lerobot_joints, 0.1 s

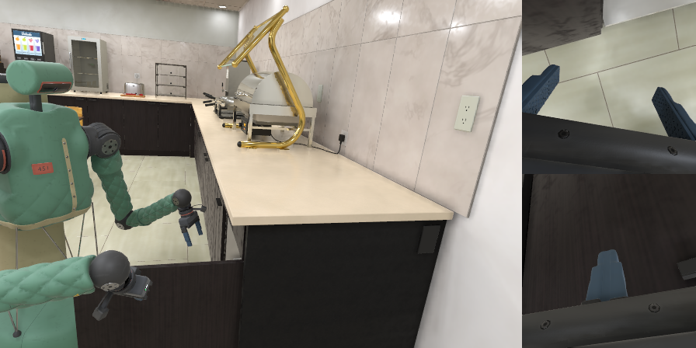R joints 62 41 -65 97 104 -81 -64, 757 -103 635, -25 56 -79, -92 -40 1, 0. L joints -17 20 19 138 21 -105 -162, 458 454 494, 31 12 -94, 30 -95 -2, 110. Torso joints 386. Camera 1428 -616 1248, -49 83 -28, 85 52 8
{"right_j1.pos": 62.0, "right_j2.pos": 41.4, "right_j3.pos": -64.9, "right_j4.pos": 96.9, "right_j5.pos": 103.9, "right_j6.pos": -80.8, "right_j7.pos": -64.2, "right_grip.pos": 0, "left_j1.pos": -17.4, "left_j2.pos": 20.1, "left_j3.pos": 18.8, "left_j4.pos": 138.2, "left_j5.pos": 20.9, "left_j6.pos": -104.9, "left_j7.pos": -162.4, "left_grip.pos": 100, "t1.pos": 386.5}

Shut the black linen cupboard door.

{"right_j1.pos": 60.8, "right_j2.pos": 40.7, "right_j3.pos": -64.8, "right_j4.pos": 98.4, "right_j5.pos": 105.2, "right_j6.pos": -80.7, "right_j7.pos": -66.0, "right_grip.pos": 0, "left_j1.pos": -23.5, "left_j2.pos": 26.9, "left_j3.pos": 23.1, "left_j4.pos": 137.8, "left_j5.pos": 31.4, "left_j6.pos": -103.0, "left_j7.pos": -161.3, "left_grip.pos": 100, "t1.pos": 385.5}
